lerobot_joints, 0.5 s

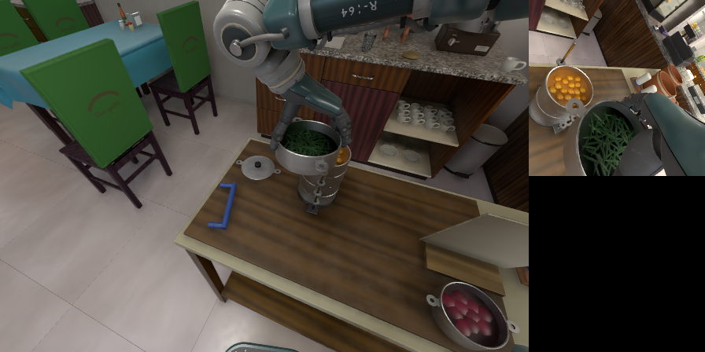R joints 133 12 -117 98 -68 104 -46, 468 -37 329, -13 -4 -99, 38 -93 -1, 96, tips 16 -23 118, 23 112 120, 3 110 124, -12 106 121, -28 103 103. Torso joints 663. Base. Head 7 49. Camera 131 8 602, 65 8 -75, 12 -99 0
{"j1.pos": 133.5, "j2.pos": 12.2, "j3.pos": -117.3, "j4.pos": 98.2, "j5.pos": -68.4, "j6.pos": 104.3, "j7.pos": -45.7, "grip.pos": 100, "thumb_x.pos": 15.7, "thumb_y.pos": -22.8, "thumb_z.pos": 118.3, "index_x.pos": 22.5, "index_y.pos": 112.0, "index_z.pos": 120.4, "middle_x.pos": 3.1, "middle_y.pos": 110.5, "middle_z.pos": 124.4, "ring_x.pos": -12.5, "ring_y.pos": 106.2, "ring_z.pos": 121.1, "little_x.pos": -28.5, "little_y.pos": 102.6, "little_z.pos": 103.3, "t1.pos": 663.0, "forward.pos": 0.0, "left.pos": 0.0, "turn_left.pos": 0.0, "pan.pos": 6.8, "tilt.pos": 48.7}

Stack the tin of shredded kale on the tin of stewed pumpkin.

{"j1.pos": 127.5, "j2.pos": 10.6, "j3.pos": -124.6, "j4.pos": 73.9, "j5.pos": -68.7, "j6.pos": 110.5, "j7.pos": -49.3, "grip.pos": 100, "thumb_x.pos": 10.6, "thumb_y.pos": 2.3, "thumb_z.pos": 124.3, "index_x.pos": 20.8, "index_y.pos": 83.8, "index_z.pos": 127.0, "middle_x.pos": 5.0, "middle_y.pos": 88.5, "middle_z.pos": 126.4, "ring_x.pos": -10.6, "ring_y.pos": 96.3, "ring_z.pos": 123.1, "little_x.pos": -28.5, "little_y.pos": 102.7, "little_z.pos": 103.5, "t1.pos": 663.8, "forward.pos": -0.2, "left.pos": 0.0, "turn_left.pos": 0.0, "pan.pos": 6.8, "tilt.pos": 48.7}
